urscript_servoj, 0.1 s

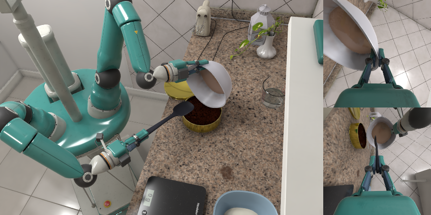R joints -22 47 98 80 66 -46, 435 194 184, -23 97 -10, -2 9 100, 7. L joints 6 -3 134 -103 90 63, 328 512 270, 6 98 -18, -37 18 91, 6. Torso joints 547. Camera 960 66 989, -58 23 -78, 47 88 -9
servoj([-0.3843, 0.8178, 1.7069, 1.4026, 1.1501, -0.8003]) # right
rq_move(237) # right
servoj([0.1040, -0.0551, 2.3398, -1.8049, 1.5641, 1.1030]) # left
rq_move(239) # left
set_torso([0.547])

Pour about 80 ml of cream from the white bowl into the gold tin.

servoj([-0.3863, 0.8052, 1.7289, 1.4298, 1.1552, -0.8207]) # right
rq_move(254) # right
servoj([-0.0251, 0.0441, 2.3746, -1.7920, 1.7730, 1.1718]) # left
rq_move(255) # left
